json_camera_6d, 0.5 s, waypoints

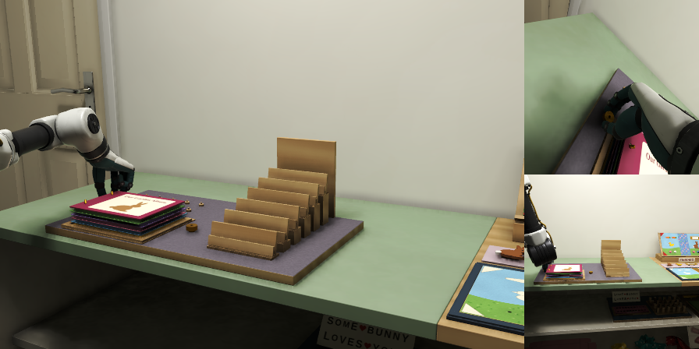R -356 64 1372, 1 97 23, 42 -21 88, 16, tips 15 28 124, 24 58 125, 6 59 125, -10 40 59, -21 40 53. Base. Camera 400, -1 -97 -23
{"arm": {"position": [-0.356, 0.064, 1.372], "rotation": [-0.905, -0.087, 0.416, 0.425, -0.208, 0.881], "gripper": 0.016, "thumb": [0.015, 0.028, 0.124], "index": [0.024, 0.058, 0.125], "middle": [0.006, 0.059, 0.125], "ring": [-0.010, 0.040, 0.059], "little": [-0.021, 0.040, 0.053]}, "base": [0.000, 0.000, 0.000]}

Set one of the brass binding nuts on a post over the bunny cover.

{"arm": {"position": [-0.357, 0.030, 1.362], "rotation": [-0.968, -0.040, 0.246, 0.249, -0.218, 0.944], "gripper": 0.001, "thumb": [0.016, 0.040, 0.121], "index": [0.023, 0.052, 0.123], "middle": [0.006, 0.053, 0.123], "ring": [-0.011, 0.042, 0.057], "little": [-0.021, 0.041, 0.051]}, "base": [0.000, 0.000, 0.000]}
